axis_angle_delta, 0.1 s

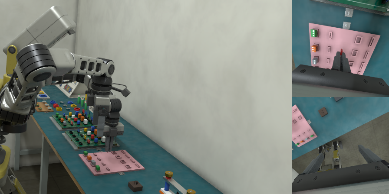R 322 -243 283, 0 0 -100, 0 -100 0, 110. L 436 100 57, -1 0 -100, 99 17 -1, 4. Base. Camera 133 -1406 695, 28 93 -24, 96 -26 12

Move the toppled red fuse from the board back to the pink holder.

right position: 0.0 0.0 0.0
left position: 1.3 -3.1 -0.7; rotation: -0.01 -0.12 0.99 3.3; gripper: 0.0
base: 0.0 0.0 0.0
